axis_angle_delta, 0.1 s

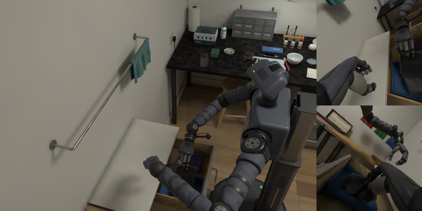R 392 146 124, -1 57 -82, -2 82 57, 2, tips 16 44 122, 21 62 127, 3 61 127, -12 51 122, -27 53 110. L 506 312 257, 5 -7 -100, -58 81 -9, 34, tips 15 -23 124, 21 -71 126, 4 -71 125, -13 -72 122, -28 -74 109. Base. Camera 159 1063 1458, 28 -68 -68, -94 -33 -6

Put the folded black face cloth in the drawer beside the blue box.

right position: 0.1 -2.0 -0.8; rotation: -0.74 0.08 0.67 1.6; gripper: 0.0; thumb: 0.5 3.4 -2.1; index: -0.2 -2.9 -1.3; middle: 0.1 -1.6 -0.8; ring: 0.0 0.0 0.0; little: 0.0 0.0 0.0
left gripper: 3.4; thumb: 0.0 0.0 0.0; index: 0.0 0.0 0.0; middle: 0.0 0.0 0.0; ring: 0.0 0.0 0.0; little: 0.0 0.0 0.0
base: 0.0 0.0 0.0
